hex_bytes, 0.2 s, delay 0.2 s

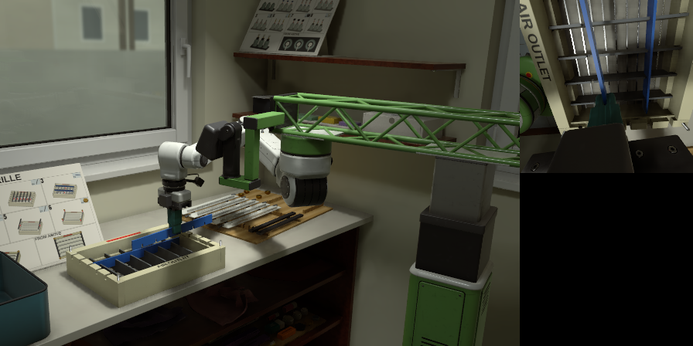R -235 555 1489, 1 100 0, -78 0 62, 3. Base. Camera 678, 1 25 97, 100 -3 0

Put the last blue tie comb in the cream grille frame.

94A7B78768027EE7B7FF6800800800
